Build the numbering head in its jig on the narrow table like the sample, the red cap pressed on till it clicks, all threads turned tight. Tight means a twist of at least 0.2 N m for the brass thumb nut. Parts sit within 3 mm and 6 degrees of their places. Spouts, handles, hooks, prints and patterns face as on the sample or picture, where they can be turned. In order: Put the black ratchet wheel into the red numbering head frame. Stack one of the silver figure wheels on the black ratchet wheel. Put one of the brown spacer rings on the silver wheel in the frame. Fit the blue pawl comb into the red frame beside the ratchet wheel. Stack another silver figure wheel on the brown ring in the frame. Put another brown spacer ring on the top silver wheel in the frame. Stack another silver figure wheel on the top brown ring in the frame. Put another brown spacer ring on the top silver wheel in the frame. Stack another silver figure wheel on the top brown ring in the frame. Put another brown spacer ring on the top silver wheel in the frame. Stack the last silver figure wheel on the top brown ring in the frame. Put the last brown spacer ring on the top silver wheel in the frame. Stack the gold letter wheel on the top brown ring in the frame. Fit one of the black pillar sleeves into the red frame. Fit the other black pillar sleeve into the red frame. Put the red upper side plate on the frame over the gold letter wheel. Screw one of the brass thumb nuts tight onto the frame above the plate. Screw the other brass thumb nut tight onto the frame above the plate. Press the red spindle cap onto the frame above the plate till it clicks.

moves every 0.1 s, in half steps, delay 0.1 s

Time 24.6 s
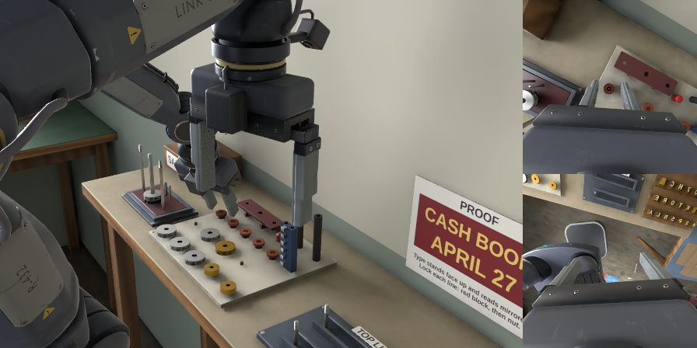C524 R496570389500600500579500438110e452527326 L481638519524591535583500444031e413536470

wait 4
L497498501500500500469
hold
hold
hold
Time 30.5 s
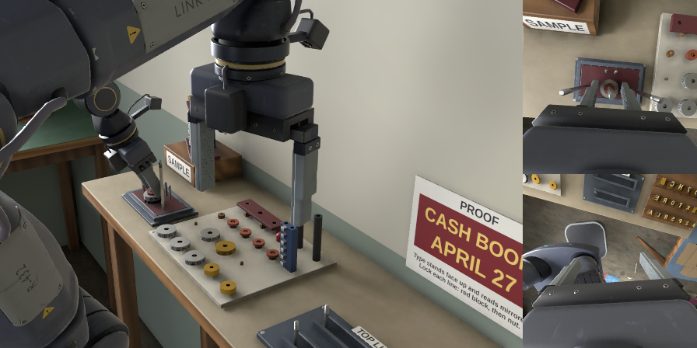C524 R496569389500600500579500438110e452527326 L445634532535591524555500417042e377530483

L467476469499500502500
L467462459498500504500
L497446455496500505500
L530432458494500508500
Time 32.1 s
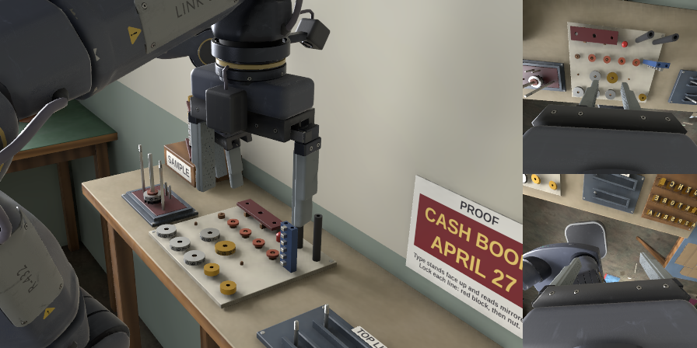C524 R496569389500600500579500438110e452527326 L490612488509599506556500417042e411533468

L583524435492500510500
L579522439492500510500
L564520450495500507500
L545516464496500505500
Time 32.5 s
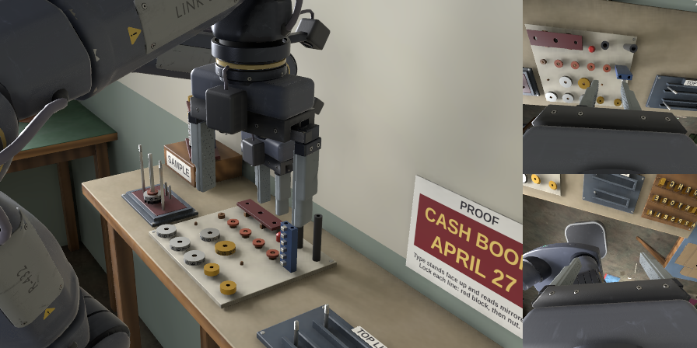C524 R497570389500600500579500438110e452527326 L507617476501600501556500417042e429546463

L524514479
L507514494
hold
hold
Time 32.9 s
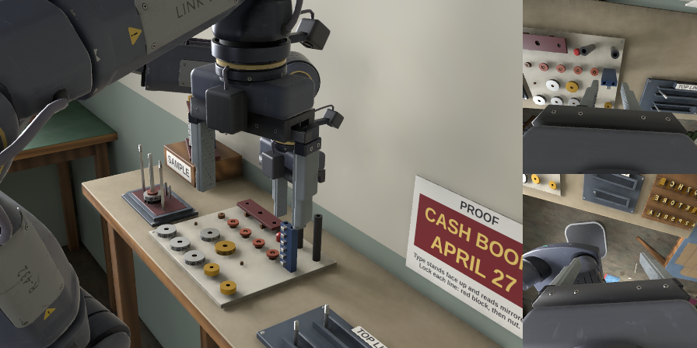C524 R496569389500600500579500438110e452527326 L510620473500600500556500417042e433550462

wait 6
L496498500
hold
hold
hold
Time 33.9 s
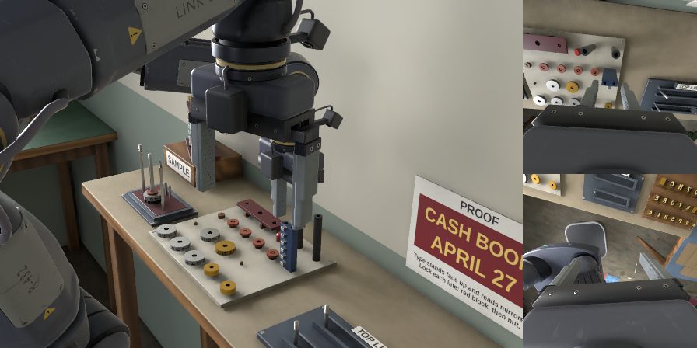C524 R496570389500600500579500438110e452527326 L510620473500600500556500417042e433550462

L497506501
L497514501
L497520501
L497520501
L497516501500502500500
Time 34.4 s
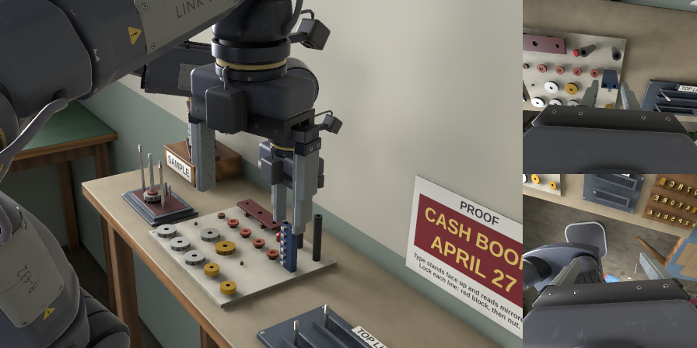C524 R496570389500600500579500438110e452527326 L510623473500600500556500417042e433551462

L498510499
L498504499
hold
hold
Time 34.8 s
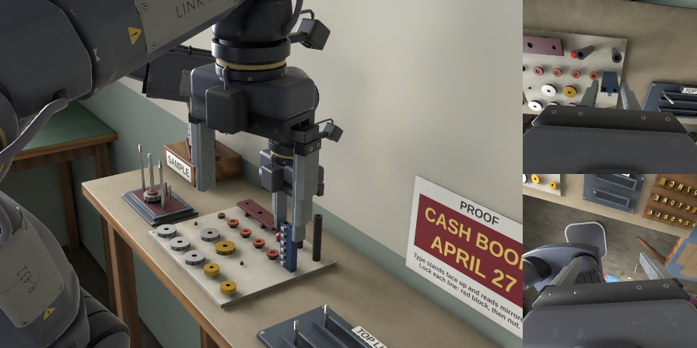C524 R496570389500600500579500438110e452527326 L510625473500600500555500416042e434551463

L496498500500500500460
hold
hold
L498498499
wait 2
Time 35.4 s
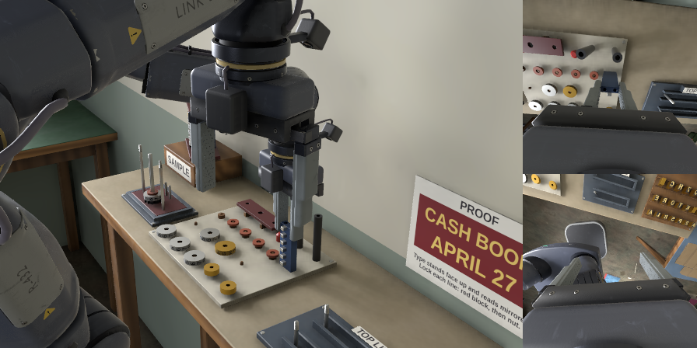C524 R496570389500600500579500438110e452527326 L510625474500600500555500416032e434551463

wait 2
L496486500
L491472505
L479452520
L463440539
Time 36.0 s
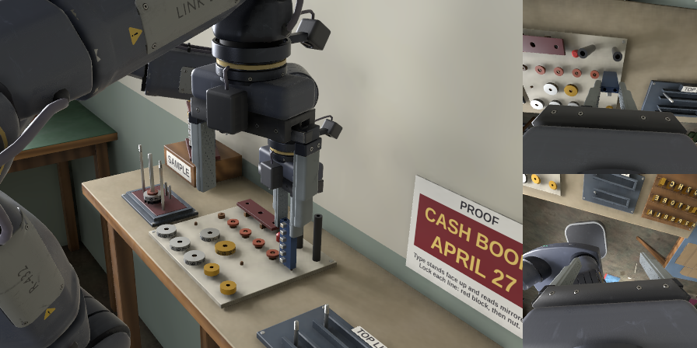C524 R497570389500600500579500438110e452527326 L509622474500600500555500416032e432549463

L447440556
L438452567
L431472573e445472540
L426486576
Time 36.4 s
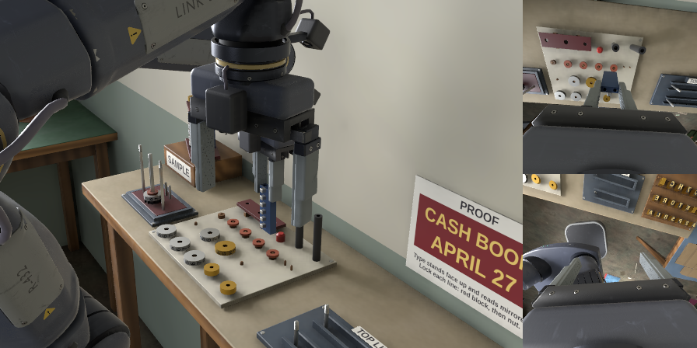C524 R496570389500600500579500438110e452527326 L498611487500600500555500416032e420541470

L425494577
L427496578
L424498579
L424498579
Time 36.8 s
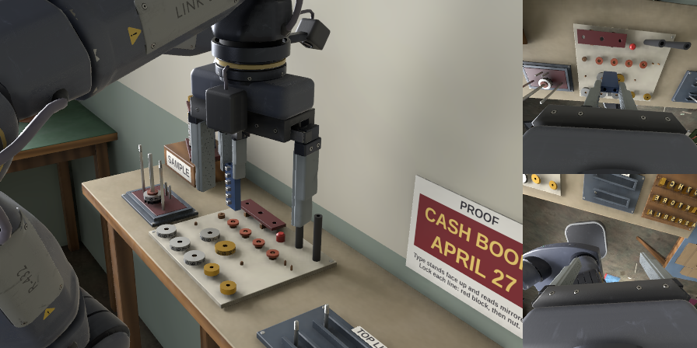C524 R496570389500600500579500438110e452527326 L482610503500600500555500416032e409537477

L428496576
L428498576
L428500576
L427500578
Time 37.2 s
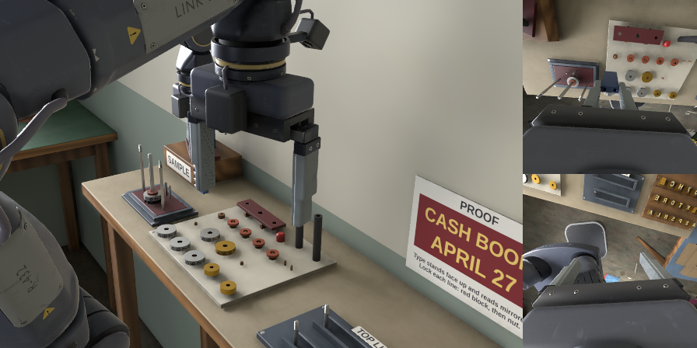C524 R496569389500600500579500438110e452527326 L467610520500600500555500416032e399536482

L432504571
L441506560
L458510543
L478510523
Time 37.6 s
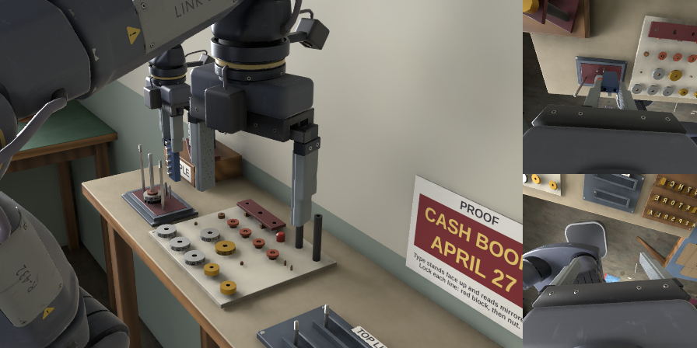C524 R496569389500600500579500438110e452527326 L454612533500600500555500416032e394537486

L490512509
L497510501
hold
L499500497
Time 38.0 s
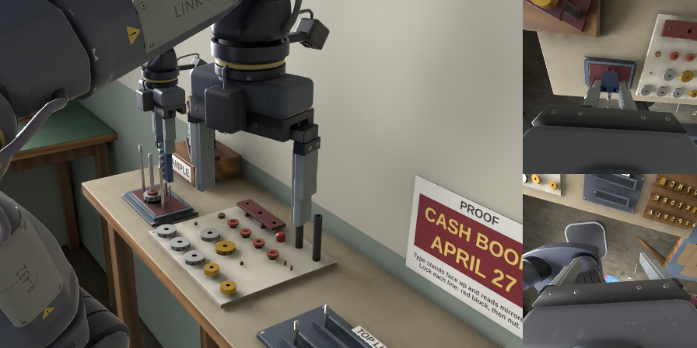C524 R496569389500600500579500438110e452527326 L452615537500600500555500416032e393538488

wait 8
L499498497
hold
hold
hold
L498502499
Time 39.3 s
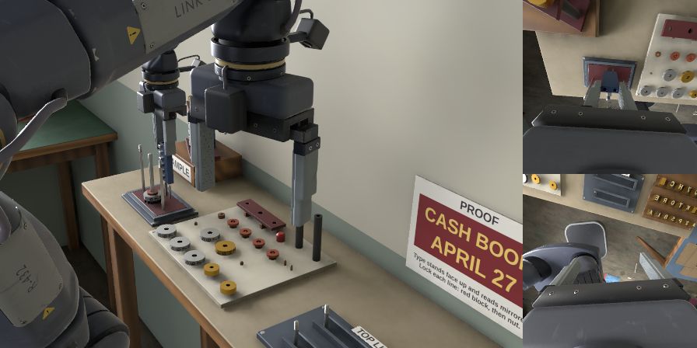C524 R496569389500600500579500438110e452527326 L452615537500600500555500416032e393538488

L498508499499500502500
L498516499
L498520499
L498526499
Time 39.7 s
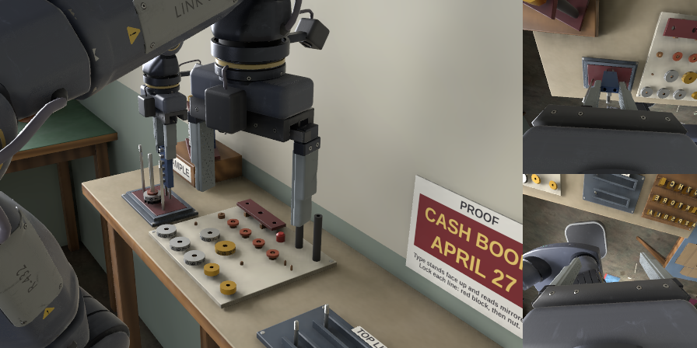C524 R496569389500600500579500438110e452527326 L452618537499600500555500416032e394539488

L498528499
L498522499
L499512497
L499504497
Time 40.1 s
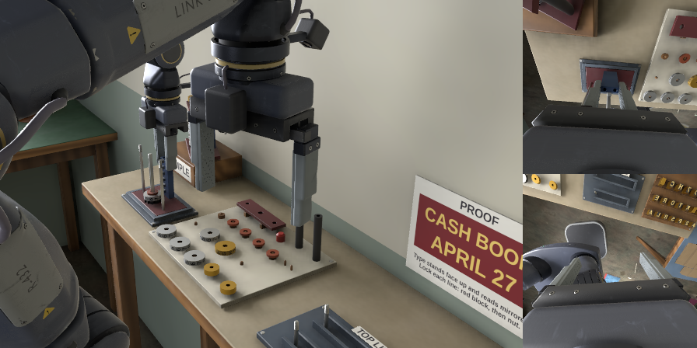C524 R496569389500600500579500438110e452527326 L452623537499600499555500416032e395541489

hold
hold
L498498499500500500513
hold
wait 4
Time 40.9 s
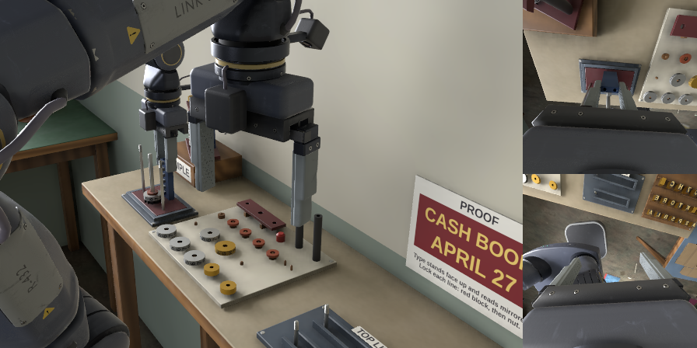C524 R496569389500600500579500438110e452527326 L452624537499600499555500416043e395541490

hold
hold
L498492499
L498480499
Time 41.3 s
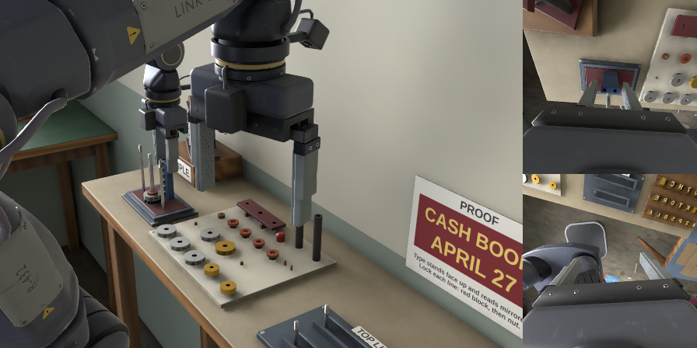C524 R496569389500600500579500438110e452527326 L452623537499600499555500416045e395541489

L499460491501500498500
L500440478
L503438456
L506456427
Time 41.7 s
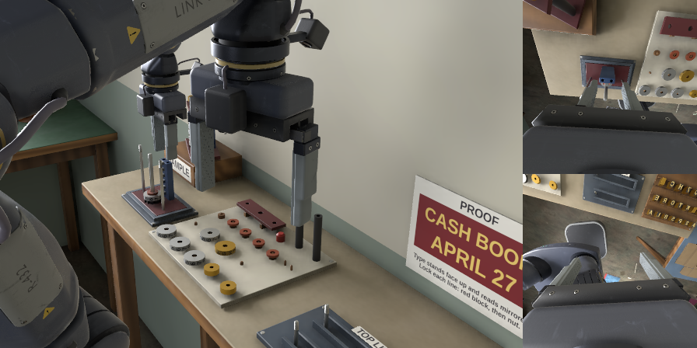C524 R496569389500600500579500438110e452527326 L452613532500600500555500416045e392536485

L509478404
L509494393
L507520403
L506550422
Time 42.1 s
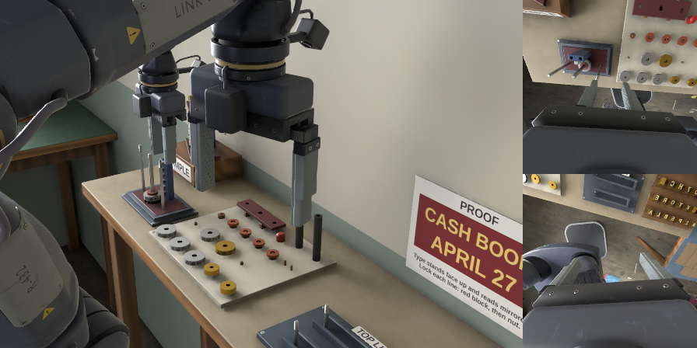C524 R496569389500600500579500438110e452527326 L454612512500600500555500416045e389529477

L505576441
L502590464
L499586480501500498500
L499574487
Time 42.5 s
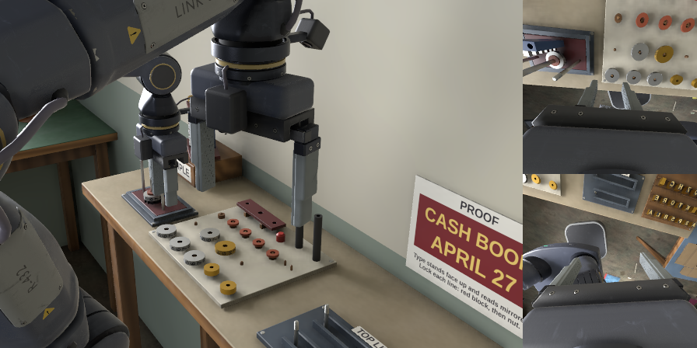C524 R496570389500600500579500438110e452527327 L455630503500600500555500416045e393531478

L499550491
L499528497
L498512499
hold
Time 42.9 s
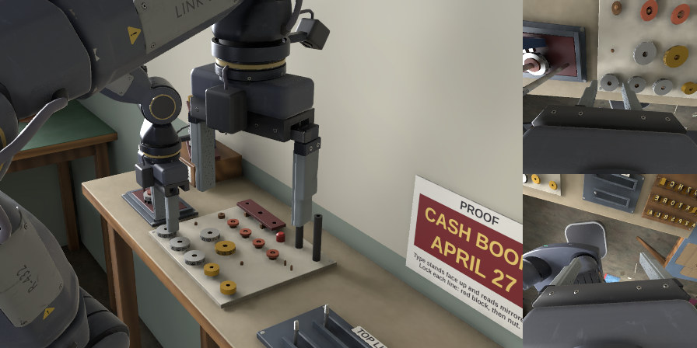C524 R496569389500600500579500438110e452527326 L456637502500600500555500416045e396533479

hold
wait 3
L498508499
L498514499
L497516501
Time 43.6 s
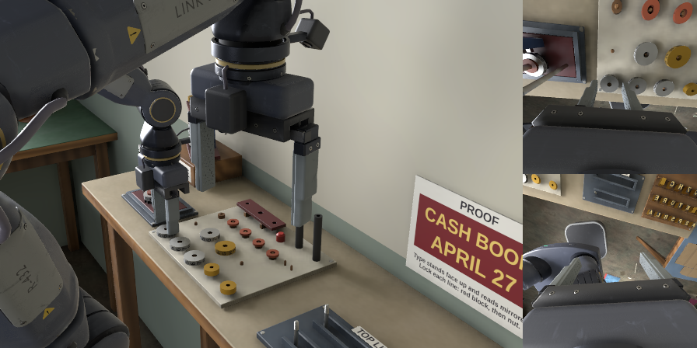C524 R496569389500600500579500438110e452527326 L456639502500600500555500416045e397533480

L498512499
hold
hold
hold
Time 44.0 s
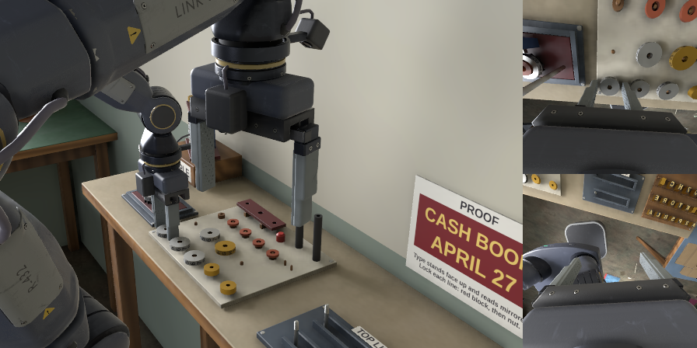C524 R496569389500600500579500438110e452527326 L456641502500600500555500416045e398534480

L498498499500500500460
L498498499500500500460
L498500499500500500460
hold
L498498499500500500460
hold
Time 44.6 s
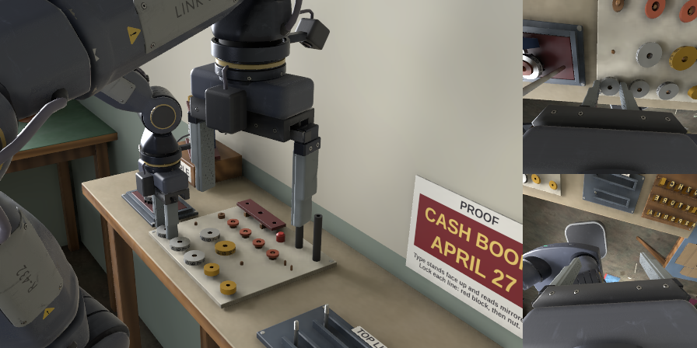C524 R496569389500600500579500438110e452527326 L456641502500600500555500416035e398534480

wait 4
L497488501
L497472503
L495448513
L491430522
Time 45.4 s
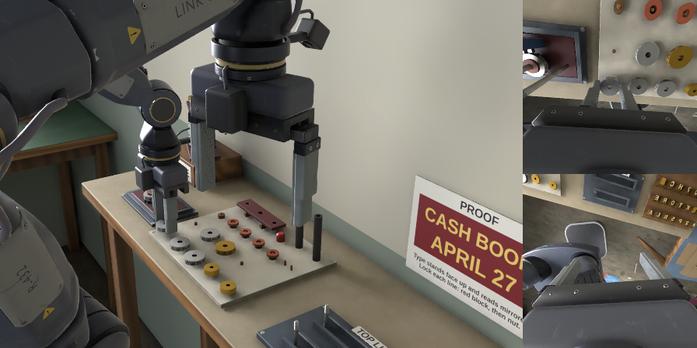C524 R496569389500600500579500438110e452527326 L455635503500600500555500416035e395532479

L488412530
L486406533
L485406537
L482408544
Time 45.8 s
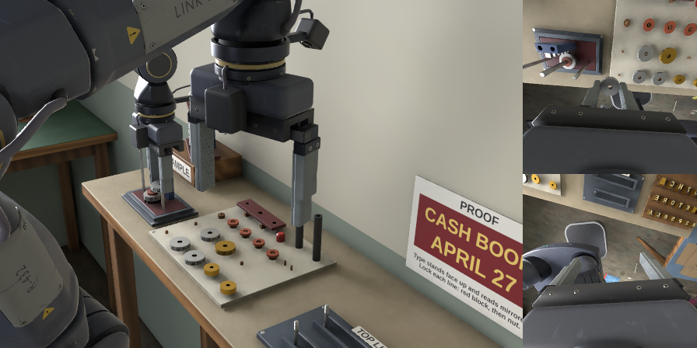C524 R496569389500600500579500438110e452527326 L453616510500600500555500416035e388528477

L476432559
L471460577
L470494578
L474516569
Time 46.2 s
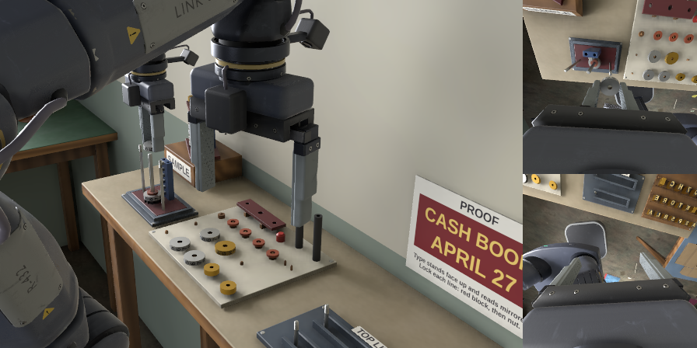C524 R496569389500600500579500438110e452527326 L447607525500600500555500416035e386530480

L481522546
L489520526
L496514509
L497512501
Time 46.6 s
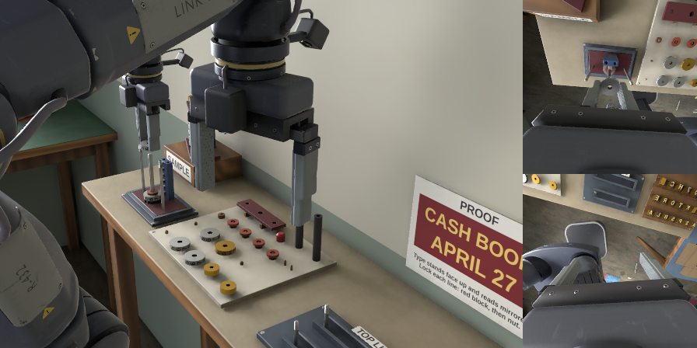C524 R496569389500600500579500438110e452527326 L445611532500600500555500416035e387533483

hold
hold
hold
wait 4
L498506499
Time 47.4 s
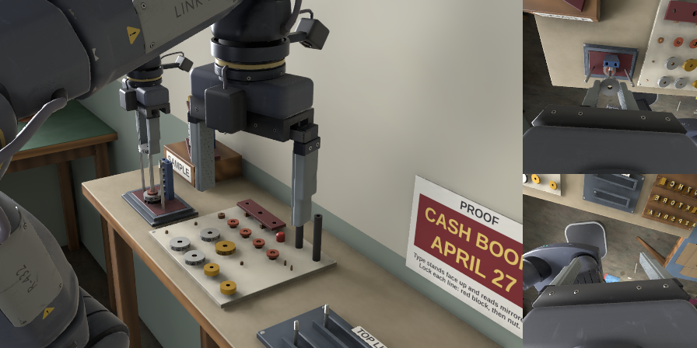C524 R496569389500600500579500438110e452527326 L445612532500600500555500416035e387533483

L498514499
L498526499e499508513
L498536499
L498554499
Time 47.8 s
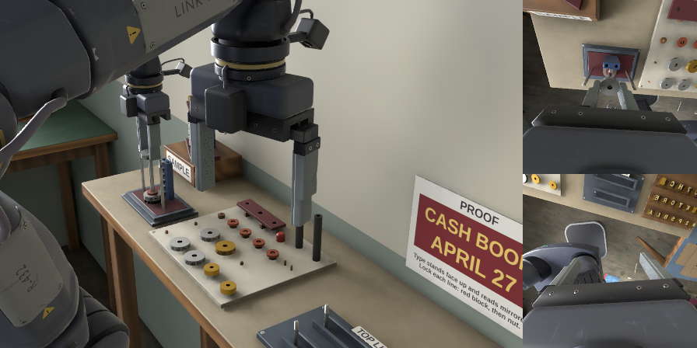C524 R496569389500600500579500438110e452527326 L445618532500600500555500416035e387534486

L498566499
L498564499
L498556499
L499534497
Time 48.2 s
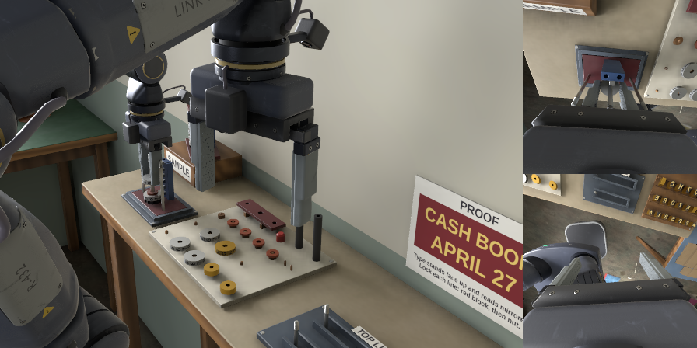C524 R496569389500600500579500438110e452527326 L445630532500600500555500416035e389537488

L498518499
L498506499
hold
hold
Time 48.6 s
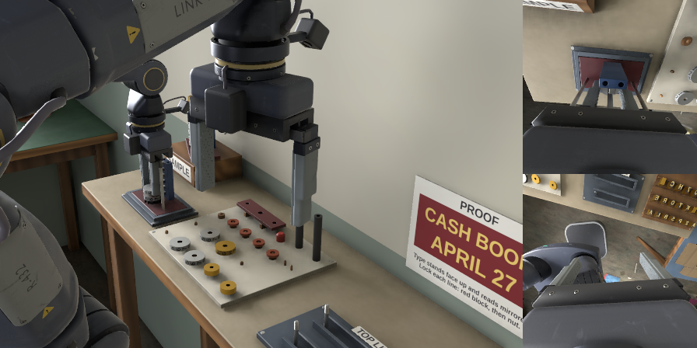C524 R496569389500600500579500438110e452527326 L445634532500600500555500416035e390539490

L499498497500500500510
L499498497500500500506
hold
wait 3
L498496499
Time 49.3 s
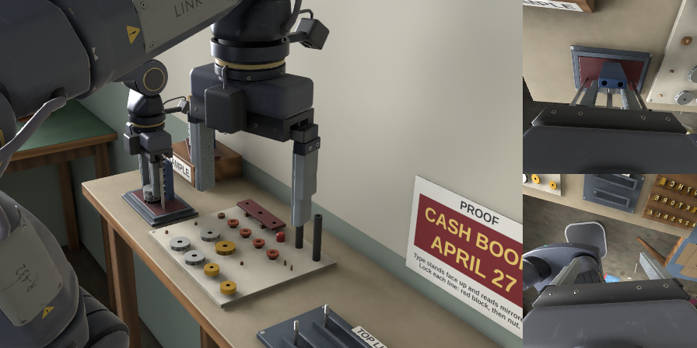C524 R496569389500600500579500438110e452527326 L445634532500600500555500416041e390539489

L498488499
L500474500500502500500
L500448500500506500500
L499426497500510500500
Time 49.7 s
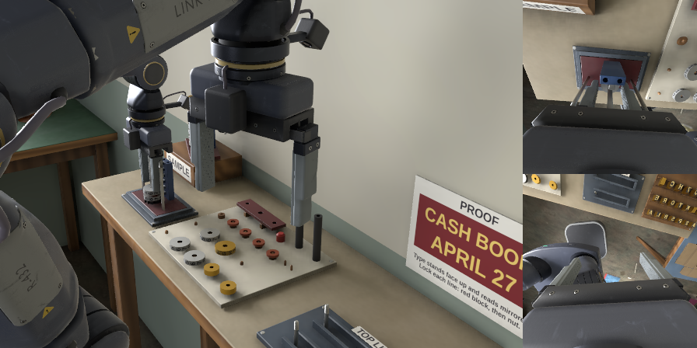C524 R496569389500600500579500438110e452527326 L445629532500600500553500415041e389537488

L500408496500512500500
L507404494500514500500
L528420484500516500500
L552446467500516500500
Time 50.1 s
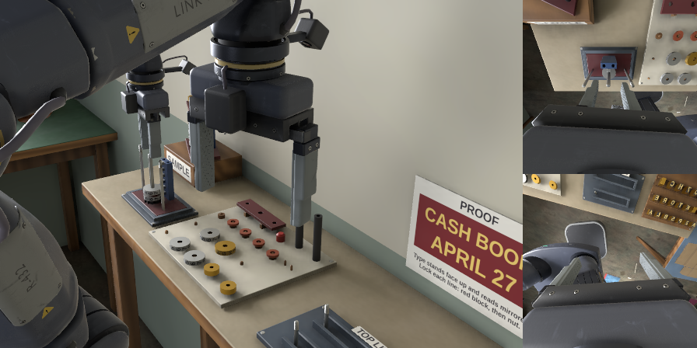C524 R496569389500600500579500438110e452527326 L447610531500600500544500410041e387533484

L570486455500516500500
L575522453500514500500
L573548454500514500500
L570560455500514500500
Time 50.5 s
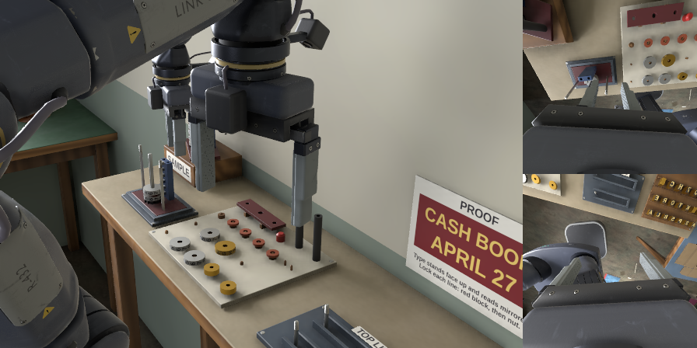C524 R496569389500600500579500438110e452527326 L463613521500600500534500406041e397536484

L564564459500514500500
L564568459501514498500
L563566461501512498500
L558560463501512498500
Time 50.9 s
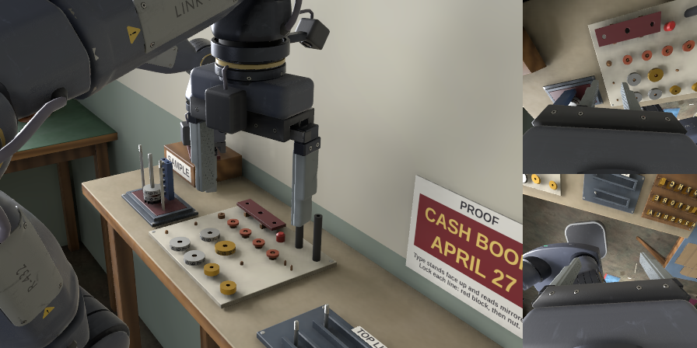C524 R496569389500600500579500438110e452527326 L477627513500600500525500403041e409543484

L547552470500510500500
L535542478500508500500
L516526487
L504514495
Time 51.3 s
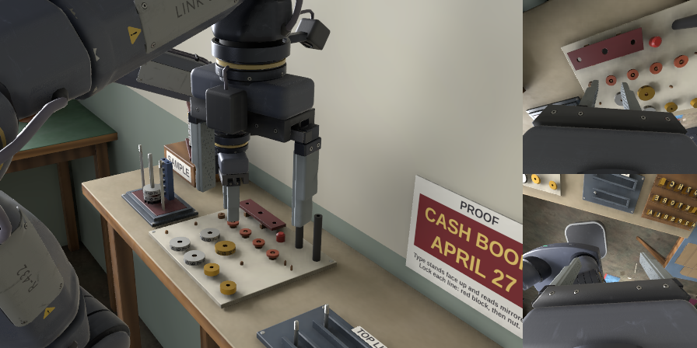C524 R496570389500600500579500438110e452527326 L486636508499600500519500402041e417549484

L498506499
L497502501
hold
hold
hold
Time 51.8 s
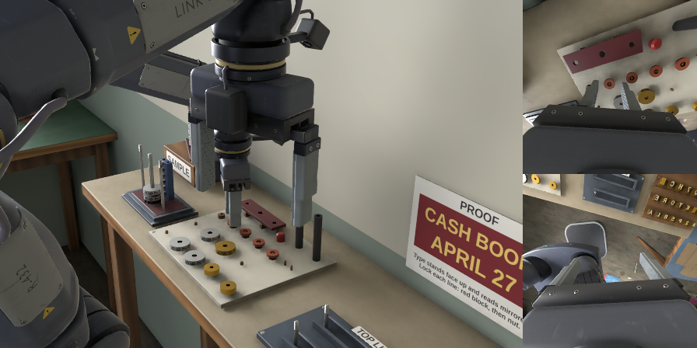C524 R496570389500600500579500438110e452527326 L486637508500600500519500402041e417550484

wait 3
L496498500
hold
hold
L498498499
L498498499500500500490
L498504499
L498510499
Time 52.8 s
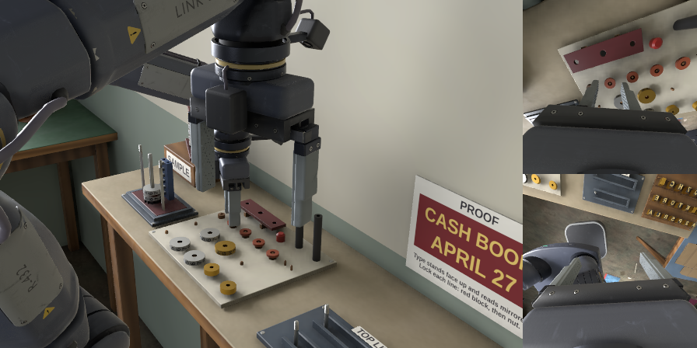C524 R496569389500600500579500438110e452527326 L485637508500600500519500402041e417550484

L498510499
L498506499499500497500
L498502499
hold
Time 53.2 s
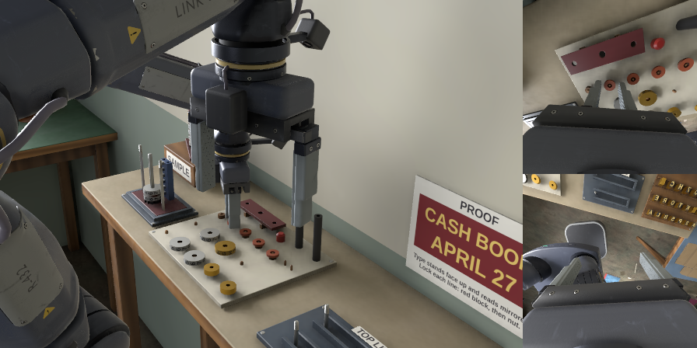C524 R496570389500600500579500438110e452527326 L485639508500600500519500402031e417550484

hold
L498500499
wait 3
L498498499500500500469
hold
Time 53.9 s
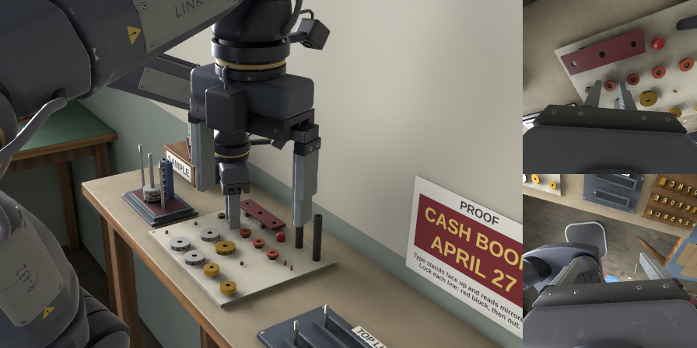C524 R496569389500600500579500438110e452527326 L486639508501600500519500402031e417550484

hold
hold
hold
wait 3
L495488502
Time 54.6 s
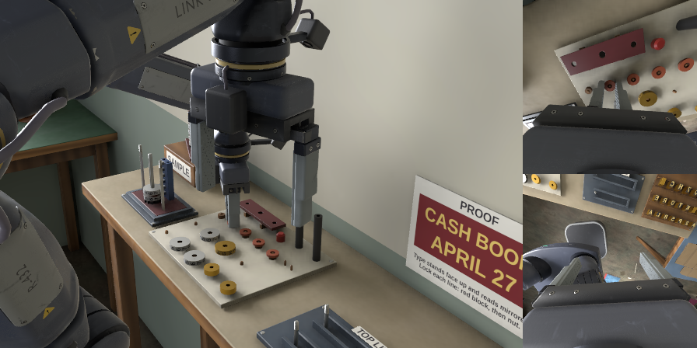C524 R496569389500600500579500438110e452527326 L486639508501600500519500402020e417550484

L487474505500498500500
L470460516500492500500
L450452527500486500500
L435442536500482500500
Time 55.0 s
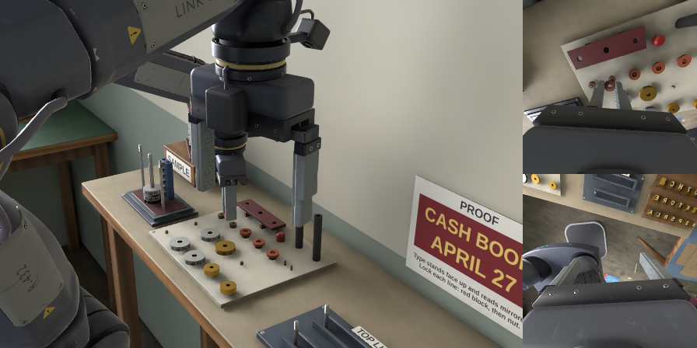C524 R496570389500600500579500438110e452527326 L482634511501600500523500403020e411545484

L427436541500480500500
L427434541500478500500
L426436543499478502500
L424442542499478502500
